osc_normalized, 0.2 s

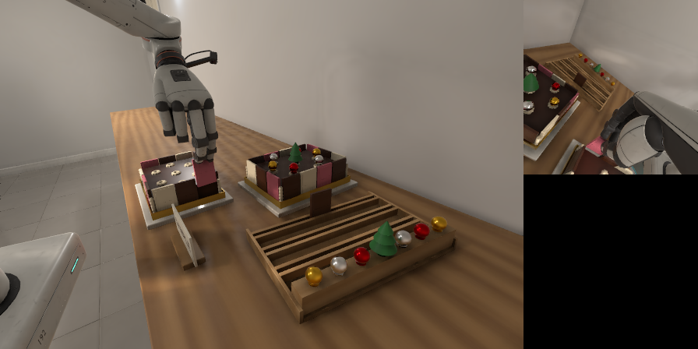R 480 158 938, -2 -4 -100, 16 -99 3, 1, tips 21 54 176, 34 76 178, 9 77 177, -15 60 80, -31 60 73. Camera 438 -406 1121, 27 87 -41, 94 -33 -6

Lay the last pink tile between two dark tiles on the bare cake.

[0.002, 0.003, -0.115, 0.000, 0.000, 0.000, 1.00, 0.000, 0.000, 0.000, 0.000, 0.000, 0.000, 0.000, 0.000, 0.000, 0.000, 0.000, 0.000, 0.000, 0.000, 0.000]
